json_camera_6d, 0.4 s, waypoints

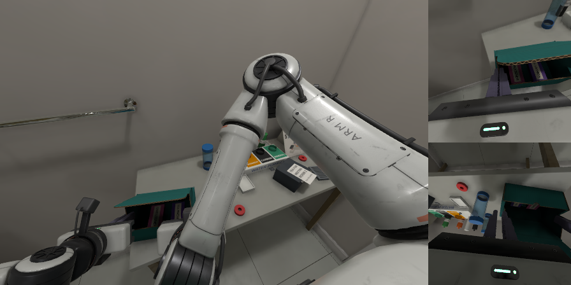R -56 212 433, -8 19 98, -99 9 -10, 14. L -269 237 453, -11 17 98, 99 -9 12, 2. Base. Camera 560, 0 -82 -58
{"right": {"position": [-0.056, 0.212, 0.433], "rotation": [0.107, 0.978, -0.181, -0.991, 0.091, -0.097], "gripper": 0.014}, "left": {"position": [-0.269, 0.237, 0.453], "rotation": [-0.105, -0.982, 0.160, 0.988, -0.086, 0.125], "gripper": 0.002}, "base": [0.000, 0.000, 0.000]}

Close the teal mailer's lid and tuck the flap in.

{"right": {"position": [-0.028, 0.161, 0.419], "rotation": [0.122, 0.924, -0.362, -0.992, 0.098, -0.084], "gripper": 0.014}, "left": {"position": [-0.269, 0.238, 0.453], "rotation": [-0.109, -0.981, 0.163, 0.988, -0.090, 0.125], "gripper": 0.000}, "base": [0.000, 0.000, 0.000]}
